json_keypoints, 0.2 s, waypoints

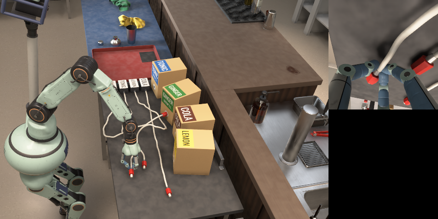R 394 -282 31, 1 -32 -95, 98 -19 7, 3, tips 0 -16 146, 1 3 146, -8 5 141. Base. Camera 194 -1452 1504, 21 72 -67, 97 -23 7
{"arm": {"points": [393.0, -243.8, 144.6, 382.8, -279.6, 29.9, 405.7, -284.1, 31.7], "thumb": [0.0, -16.4, 145.9], "index": [0.9, 3.0, 145.7], "middle": [-7.9, 5.4, 141.3]}, "base": [0.0, 0.0, 0.000]}

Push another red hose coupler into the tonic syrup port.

{"arm": {"points": [394.0, -235.2, 178.5, 374.3, -269.8, 63.3, 417.3, -277.0, 66.4], "thumb": [0.0, 10.5, 129.9], "index": [-29.1, -16.9, 114.7], "middle": [13.7, -7.6, 124.4]}}
